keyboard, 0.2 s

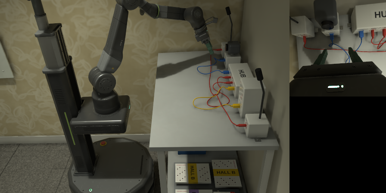R 302 716 1503, 42 91 -3, -7 0 -100, 70. Base. Camera 843, -5 55 83, 100 9 0

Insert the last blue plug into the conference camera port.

> a25 r21 s9
